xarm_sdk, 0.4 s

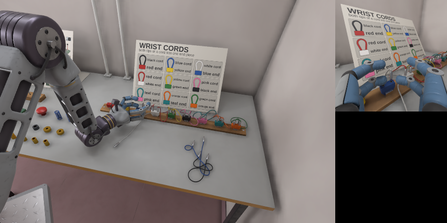R 832 357 75, 95 31 -1, 31 -95 1, 46, tips 19 -18 132, 18 43 147, -18 17 130, -18 -17 131. Camera 601 -259 622, 38 63 -67, 87 -49 3
arm.set_servo_cartesian([831.9, 357.4, 75.0, 142.4, -89.3, 55.4])
arm.set_gripper_position(307)
arm.move_thumb(18.6, -18.1, 132.4)
arm.move_index(18.4, 43.4, 147.1)
arm.move_middle(-18.4, 17.2, 130.4)
arm.move_ring(-18.4, -17.0, 130.9)

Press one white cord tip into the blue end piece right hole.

arm.set_servo_cartesian([805.4, 347.8, 94.7, 188.1, -85.4, 11.7])
arm.set_gripper_position(315)
arm.move_thumb(18.6, -18.0, 131.0)
arm.move_index(18.4, 44.7, 146.8)
arm.move_middle(-18.4, 17.8, 130.2)
arm.move_ring(-18.4, -17.6, 130.8)
